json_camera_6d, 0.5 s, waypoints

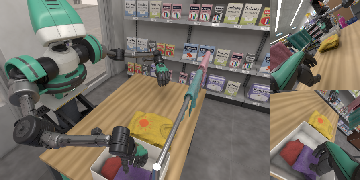R -20 285 601, -8 93 37, 48 -29 83, 25, tips 15 27 124, 21 67 125, 4 67 125, -13 68 122, -27 70 109. L 167 -40 1061, 6 99 15, -11 -14 98, 34, tips 14 -23 124, 21 -72 126, 4 -71 126, -13 -72 122, -28 -74 109. Base. Camera 666, -2 -84 -55
{"right": {"position": [-0.020, 0.285, 0.601], "rotation": [-0.874, -0.245, 0.420, 0.479, -0.287, 0.829], "gripper": 0.025, "thumb": [0.015, 0.027, 0.124], "index": [0.021, 0.067, 0.125], "middle": [0.004, 0.067, 0.125], "ring": [-0.013, 0.068, 0.122], "little": [-0.027, 0.070, 0.109]}, "left": {"position": [0.167, -0.040, 1.061], "rotation": [-0.993, 0.070, -0.096, -0.105, -0.140, 0.985], "gripper": 0.034, "thumb": [0.014, -0.023, 0.124], "index": [0.021, -0.072, 0.126], "middle": [0.004, -0.071, 0.126], "ring": [-0.013, -0.072, 0.122], "little": [-0.028, -0.074, 0.109]}, "base": [0.000, 0.000, 0.000]}

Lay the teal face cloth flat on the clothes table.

{"right": {"position": [-0.015, 0.227, 0.589], "rotation": [-0.853, -0.267, 0.447, 0.519, -0.367, 0.772], "gripper": 0.037, "thumb": [0.015, 0.020, 0.124], "index": [0.021, 0.074, 0.125], "middle": [0.004, 0.074, 0.125], "ring": [-0.013, 0.074, 0.122], "little": [-0.027, 0.077, 0.109]}, "left": {"position": [0.167, -0.040, 1.061], "rotation": [-0.993, 0.070, -0.096, -0.105, -0.140, 0.985], "gripper": 0.034, "thumb": [0.015, -0.022, 0.124], "index": [0.021, -0.072, 0.126], "middle": [0.004, -0.071, 0.126], "ring": [-0.013, -0.072, 0.122], "little": [-0.028, -0.073, 0.109]}, "base": [0.000, 0.000, 0.000]}
